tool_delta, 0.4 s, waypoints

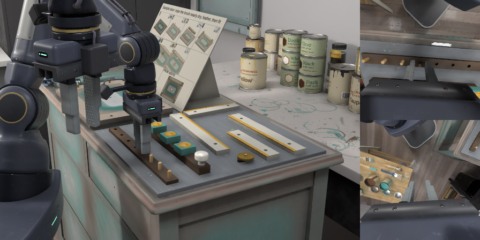R -141 243 657, -1 100 0, 62 0 78, 26. L -89 442 1030, 0 100 0, -46 0 89, 24. Base. Camera 480, 0 35 94, 100 1 0

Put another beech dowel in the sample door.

R500500500 L500500500500500500476 B500500500
